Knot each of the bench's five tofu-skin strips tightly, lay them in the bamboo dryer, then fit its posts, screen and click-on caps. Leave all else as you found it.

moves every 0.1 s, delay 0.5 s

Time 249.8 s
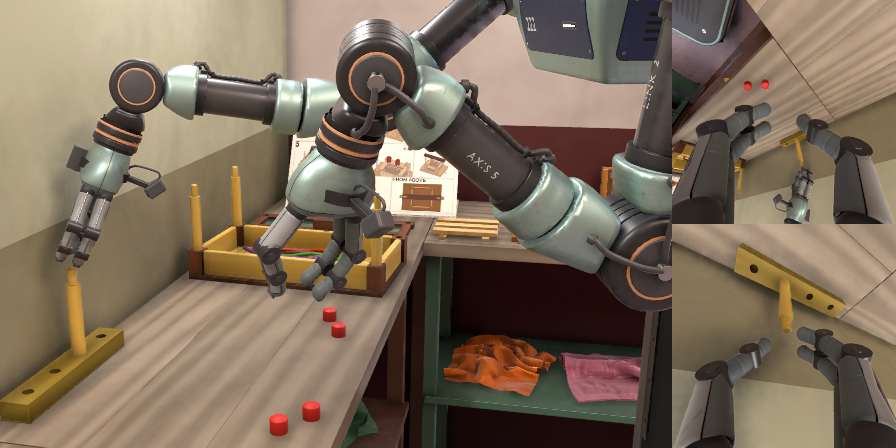C516 R412578503459591488530500405028t500477645i512522646m488522646e514530526 L491566439468592523420488441028t500523645i512478647m488478646e575557435

hold
hold
Rt500504500i500496500m500496500
R501499500
Rt500504500i500496500m500496500
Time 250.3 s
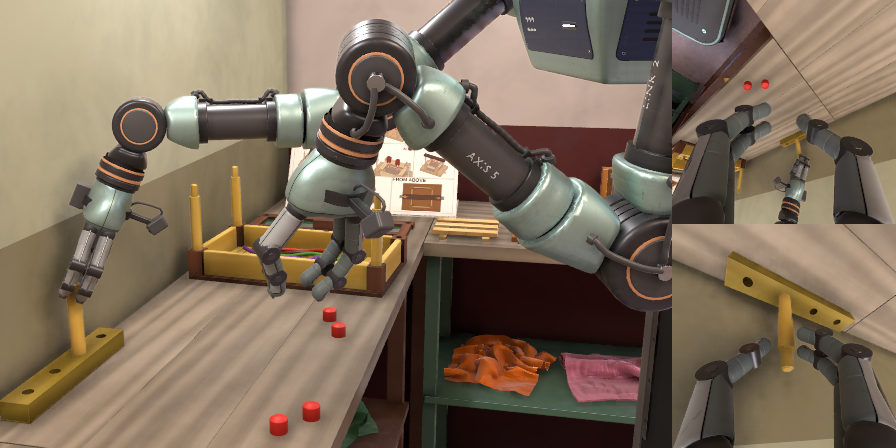C516 R412590503460591488530500405028t500477645i512522646m488522646e513529527 L491567439468592523420488441028t500523645i512478647m488478646e575557435

Rt500504500i500496500m500496500
Rt500504500i500496500m500496500
Rt500504500i500496500m500496500
Rt500504500i500496500m500496500
Rt500502500i500496500m500495500
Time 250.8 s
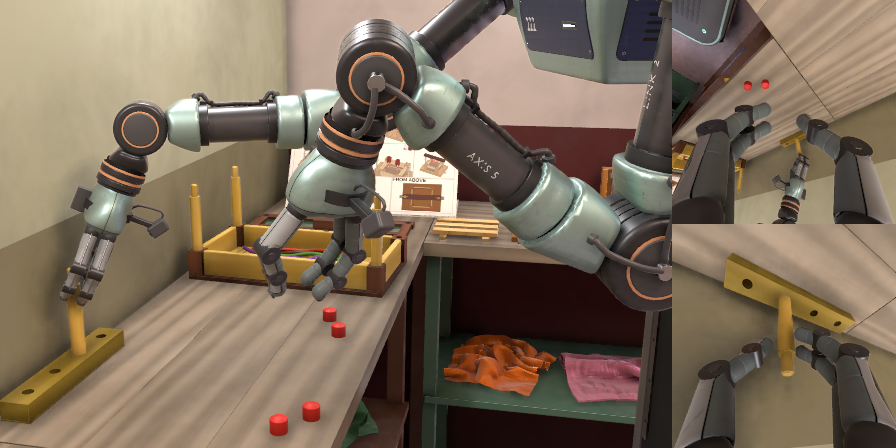C516 R412591503459591488530500405022t500480645i512519646m488519646e514530527 L491567439468592523420488441028t500523645i512478647m488478646e575557435

Rt500504499i500498499m500497499
Rt500513494i500491496m500491496
Rt500522489i500485493m500484493
Rt500524487i500483492m500482491
Ri500482493m500481492
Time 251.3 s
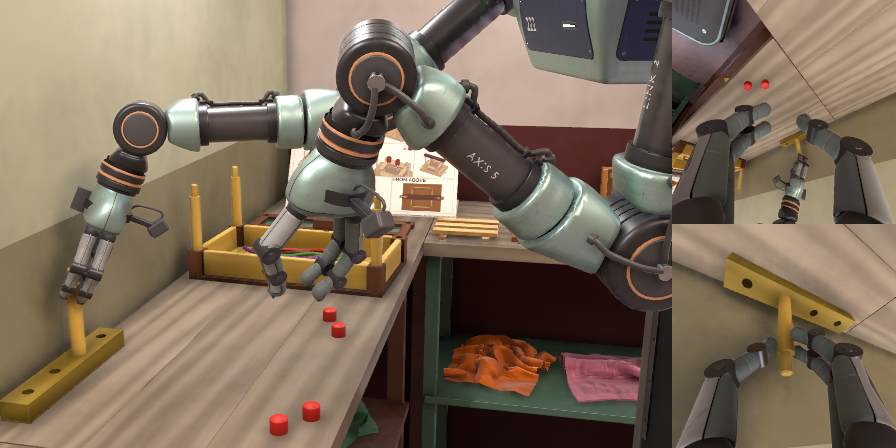C516 R412591503459591488530500405013t500485646i512514647m488515647e513529527 L491567439468592523420488441028t500523645i512478647m488478646e575557435

Ri500482492
hold
hold
hold
hold
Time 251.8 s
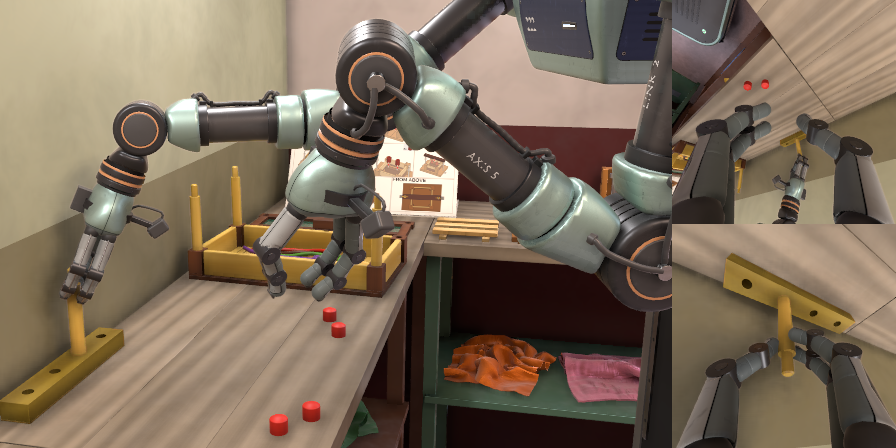C516 R412591503460591488530500405009t500487644i512513646m488513646e513529527 L491567439468592523420488441028t500523645i512478647m488478646e575557435

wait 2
R501492501
R501485501
R501481500
R503481501500499500500
R511485504499498499500
R523491508499496498500
R535493512499494498500
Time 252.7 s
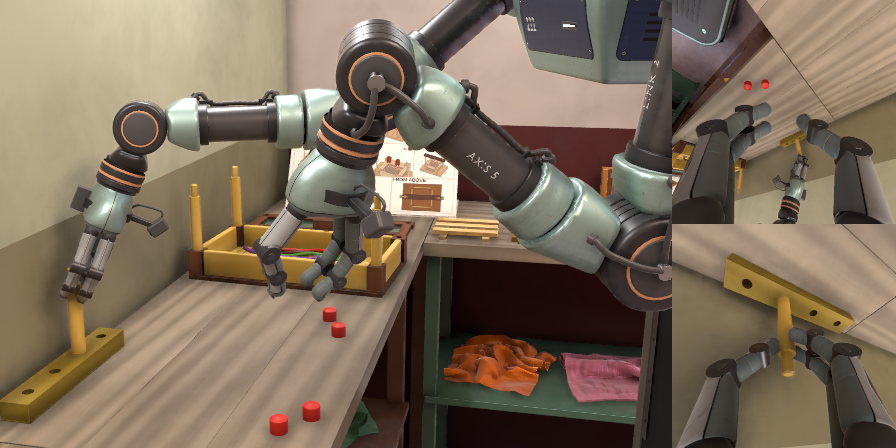C516 R412590503460591487530500405008t500487644i512513646m488513646e514530527 L491567439468592523420488441028t500523645i512478647m488478646e575557435

R544492516499494498500t500521489m500481491
R549491518498495498500
R551491518498495498500
R551491518498494498500
R551491518499494497500
